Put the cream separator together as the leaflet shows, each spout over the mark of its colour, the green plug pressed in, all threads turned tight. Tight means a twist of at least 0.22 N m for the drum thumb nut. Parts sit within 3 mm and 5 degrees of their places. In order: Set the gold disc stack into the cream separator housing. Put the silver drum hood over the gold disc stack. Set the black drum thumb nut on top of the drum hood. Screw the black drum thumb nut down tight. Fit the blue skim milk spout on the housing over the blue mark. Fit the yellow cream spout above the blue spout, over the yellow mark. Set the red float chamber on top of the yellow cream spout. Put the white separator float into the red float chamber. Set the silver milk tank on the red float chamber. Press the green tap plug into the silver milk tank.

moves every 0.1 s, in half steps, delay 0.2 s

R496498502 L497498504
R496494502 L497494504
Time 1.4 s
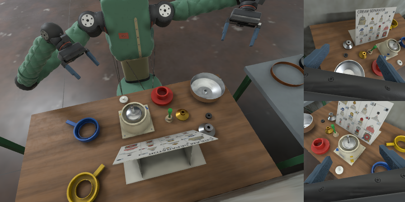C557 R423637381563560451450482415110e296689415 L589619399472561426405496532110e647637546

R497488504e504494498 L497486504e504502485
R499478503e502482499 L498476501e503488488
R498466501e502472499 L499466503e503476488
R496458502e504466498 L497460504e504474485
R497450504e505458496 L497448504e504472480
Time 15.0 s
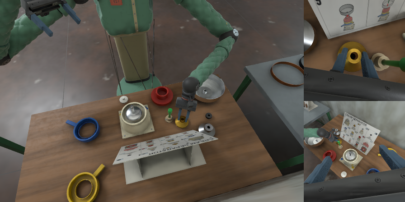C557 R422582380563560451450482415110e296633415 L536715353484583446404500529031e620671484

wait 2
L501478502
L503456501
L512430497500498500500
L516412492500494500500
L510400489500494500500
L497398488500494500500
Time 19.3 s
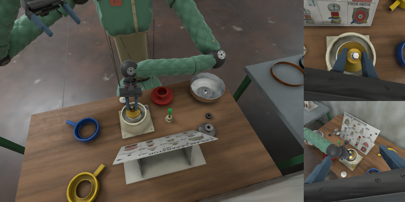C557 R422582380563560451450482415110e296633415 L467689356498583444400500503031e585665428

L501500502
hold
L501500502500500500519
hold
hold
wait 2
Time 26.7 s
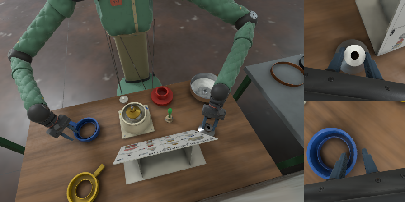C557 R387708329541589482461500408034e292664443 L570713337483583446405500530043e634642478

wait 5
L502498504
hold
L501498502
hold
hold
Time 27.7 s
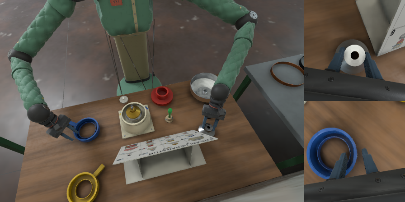C557 R387708329541589482461500408034e292664443 L570713337483582446405500531043e635642479

L501478502
L503456505
L512438516
L518434529
L508440540500498500500
L487454544
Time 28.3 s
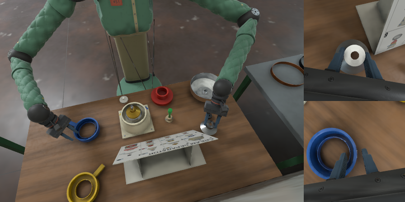C557 R387708329541589482461500408034e292664443 L572702341483582446405500530043e638637483

L456454538
L426450531e495498480
L409450523e487504464
L402450518e480514454
L401452511e476518445
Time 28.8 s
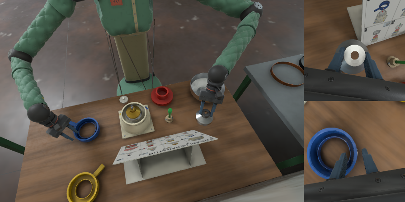C557 R387708329541589482461500408034e292664443 L558689350484582446404500530043e639634483

L399454510e473518438
L400454510
L402454509
L402456509500498500500
L400456508
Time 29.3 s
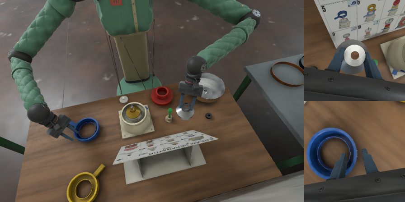C557 R387708329541589482461500408034e292664443 L531677352484583446404500529043e632638468

L401456507e452514421
L402456509e446510419
L402454509e442512419
L401456511498500501500e435512420
L400464514e432512422
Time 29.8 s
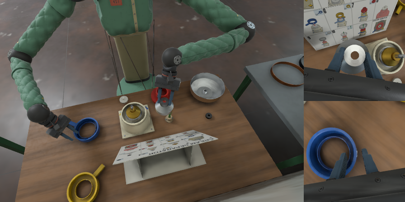C557 R387708329541589482461500408034e292663443 L503666353484583446404500529043e618642447

L397476516e426514422
L396492514
L404502512
L419510512500498500500
L442514508
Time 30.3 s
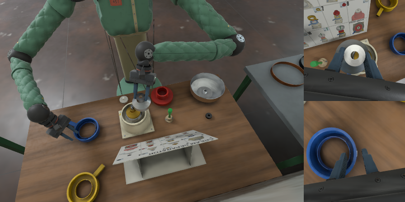C557 R387708329541589482461500408034e292663443 L475662356484582445404501528043e599646428

L469528506
L491544504
L504548503
L504540503
L501522502
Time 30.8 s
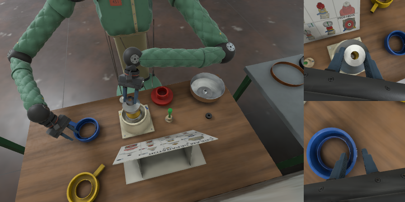C557 R387708329541589482461500408034e292663443 L467671357485582445404501528043e592653426

hold
hold
hold
hold
hold
hold
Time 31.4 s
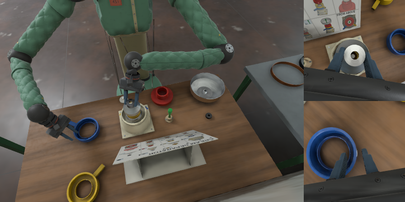C557 R387708329541589482461500408034e292663443 L467675357485582445404501528043e592654426

L504496503
hold
L502496504
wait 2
L501502502e499498498
L501512502e500502500
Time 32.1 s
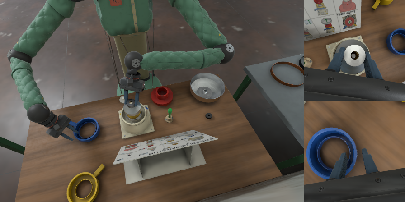C557 R387708329541589482461500408034e292664443 L467675357485582445404501528043e592654427

L501522502
L502530504
L502536504
L501540502
L501532502
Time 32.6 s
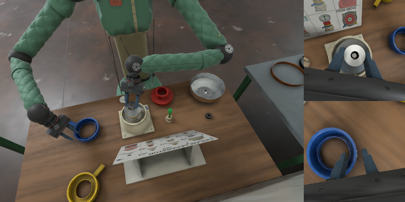C557 R387708329541589482461500408034e292664443 L467682357485582445404501528043e593657429

L502518504
L502506504
hold
hold
L501498502500500500519
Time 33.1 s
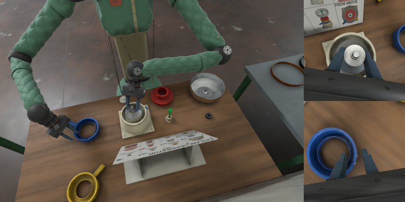C557 R387708329541589482461500408034e292664443 L467688357485582445404500528043e593660430

hold
hold
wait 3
L504480514
L508464525
L511454532
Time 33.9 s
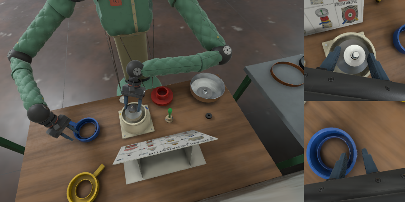C557 R387708329541589482461500408034e292664443 L467687357485582445404500528062e593659430

L515454533
L536466525502496499500e526478508
L559484516506490499500e536480520
L582498514511486499500e546484536
L603506511513482498500e556484549
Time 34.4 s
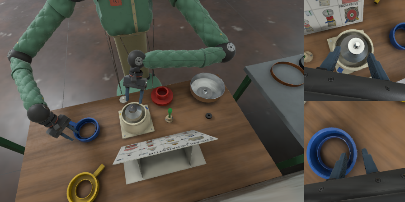C557 R387708329541589482461500408034e292664443 L473678364486583446403501525062e600654433

L613512509514478498500e558482552
L612516507516476497500
L613520504519474498500
L614522503517474499500
L612524502518474500500
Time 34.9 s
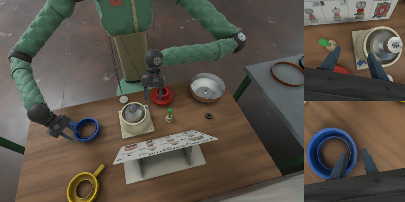C557 R387708329541589482461500408034e292664443 L501681366497590456400500506062e615650448

L610526503518474500500e537482545
L609528501519472502500e533482542
L609528501519472502500e528486540
L606530500517474503500e525488539
L606534499518474505500
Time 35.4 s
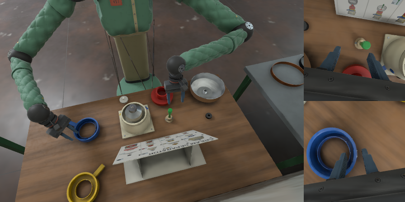C557 R387708329541589482461500408034e292664443 L531689366505596473402500481062e627645463

L605538497518474505500
L602538496516474506500
L599542495514476507500
L597548494514478507500
L585552493512480506500
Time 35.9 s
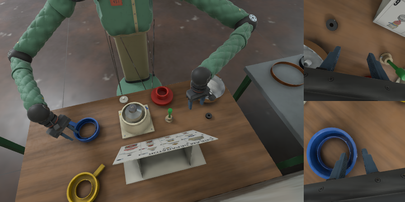C557 R387708329541589482461500408034e292664443 L560699365505599490410500457062e633642474

L574556492509482505500
L546552494506488504500
L519538498503494501500
L504522500
hold
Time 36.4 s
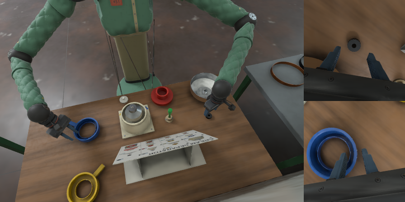C557 R387708329541589482461500408034e292664443 L578714363500600500417500444062e633645477

L499496503500500500500
hold
L501500502
L499516503
L497530504
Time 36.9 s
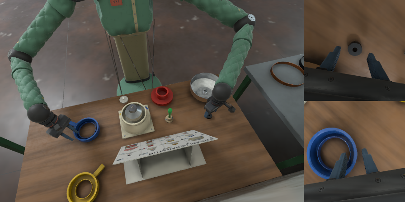C557 R387708329541589482461500408034e292664443 L579716363500600500418500443062e633645477

L499532503
L501524502
L501514502
hold
hold
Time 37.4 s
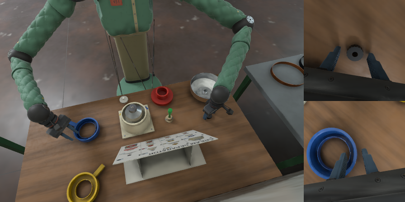C557 R387708329541589482461500408034e292664443 L578723364500600500418500443062e631648477

L499498503498500501460
L501498502500500500460
L501498502500500500460
L498496501500500500460
L499496503500500500463
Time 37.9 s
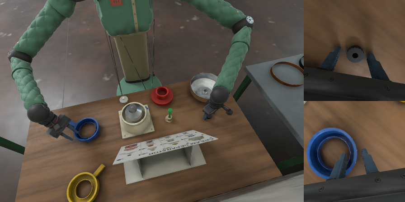C557 R387708329541589482461500408034e292664443 L578724363500600500418500443048e631648477

L501498502
L501498502
hold
hold
hold
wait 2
